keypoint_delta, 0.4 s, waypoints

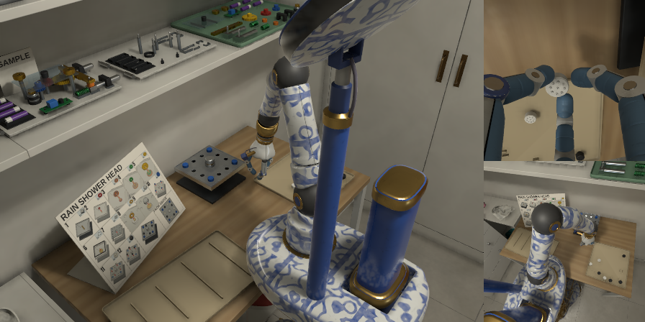R 43 997 1297, -13 99 4, -20 -7 98, 22, tips 0 -20 147, 14 8 145, -18 11 146. Base. Camera 1118, -1 59 81, 100 2 0

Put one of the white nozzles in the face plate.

R390475531499499513498501482t500503499i501499500m503496499 B500500500
